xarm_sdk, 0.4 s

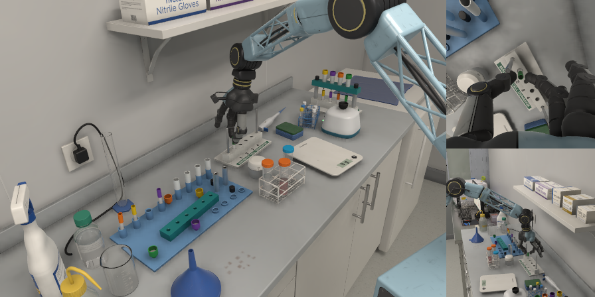R 863 116 998, 7 16 -98, 97 -22 4, 16, tips 0 -20 176, 30 96 176, 0 19 177, -30 96 176. Base. Camera -106 710 1592, 76 -43 -50, -52 -85 -5
arm.set_servo_cartesian([863.0, 116.1, 997.6, 177.9, -10.1, 77.4])
arm.set_gripper_position(88)
arm.move_thumb(0.0, -20.0, 175.8)
arm.move_index(30.3, 96.0, 175.5)
arm.move_middle(0.0, 19.1, 177.4)
arm.move_ring(-30.3, 96.1, 175.8)
base.move(0.0, 0.0, 0.0)

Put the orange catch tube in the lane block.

arm.set_servo_cartesian([819.7, 126.1, 1053.1, 178.2, -11.7, 80.4])
arm.set_gripper_position(123)
arm.move_thumb(0.0, -23.5, 175.8)
arm.move_index(30.3, 122.6, 158.4)
arm.move_middle(0.0, 21.7, 177.7)
arm.move_ring(-30.3, 123.5, 158.5)
base.move(0.1, 0.0, 0.0)
